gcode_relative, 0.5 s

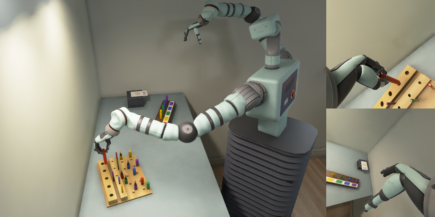R 490 21 496, 0 0 -100, 100 0 0, 81, tips 13 -10 103, 18 89 104, 3 90 105. L 510 706 144, 0 0 -100, -61 -79 0, 7, tips 13 -27 104, 20 -47 105, 5 -47 105. Base. Camera -313 1270 934, 55 -66 -51, -78 -63 -2

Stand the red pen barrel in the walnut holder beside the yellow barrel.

T1 G91 G1 X0.0 Y-0.3 Z0.0
T2 G91 G1 X9.6 Y-110.7 Z32.1 A0.0 B0.0 C-10.2 S0.0
